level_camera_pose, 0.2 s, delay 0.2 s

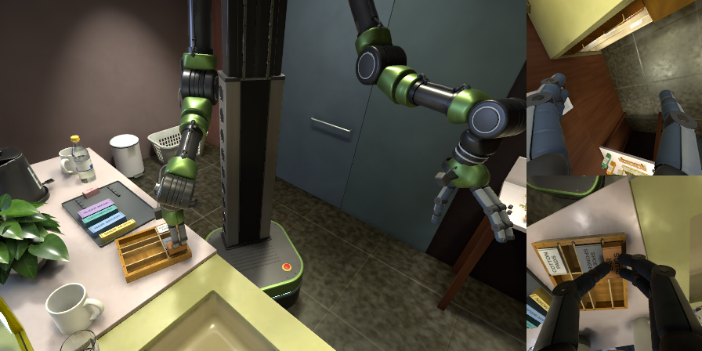R -224 635 610, -1 100 0, 54 1 -84, 10, tips 0 -14 145, 12 14 147, -12 14 146. L 470 406 468, 17 88 -45, -31 48 82, 126, tips 0 75 145, 12 -74 147, -12 -74 147. Base. Camera 711, 3 54 84, 100 -6 0
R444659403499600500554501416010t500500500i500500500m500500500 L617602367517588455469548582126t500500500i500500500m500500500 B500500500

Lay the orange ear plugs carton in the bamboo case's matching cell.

R443659403503600500553499415000t500507497i500493497m500494498
